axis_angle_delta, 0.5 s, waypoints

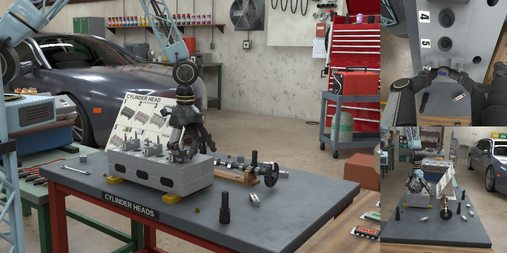R 375 -474 142, 0 0 -100, 96 -27 0, 24, tips 0 -26 173, 30 116 164, 0 21 174, -30 116 164. Camera -809 -1011 524, 89 39 -21, 40 -92 0

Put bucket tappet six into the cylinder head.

position: -0.2 0.0 0.1; gripper: 5.1; thumb: 0.0 -1.2 0.4; index: 0.0 0.8 -0.8; middle: 0.0 1.7 0.5; ring: 0.0 0.8 -0.8
